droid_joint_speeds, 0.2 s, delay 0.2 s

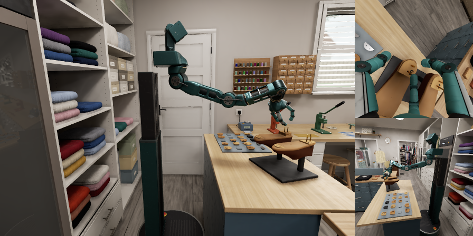R joints 19 65 49 46 -108 56, 726 -105 1175, 53 7 -84, 32 -94 12, 63, tips 0 -64 152, 24 14 152, -24 14 152. Torso joints 786. Base. Camera 141 -1209 1433, -6 98 -21, 100 6 -2

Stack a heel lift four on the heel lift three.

[-0.33, -0.17, 0.37, -0.03, -0.02, -0.36, 0.58, 0.000, 0.000, 0.000, 0.000, 0.000, 0.000, 0.000, 0.000, 0.000, 0.000, 0.000, 0.000, 0.00]
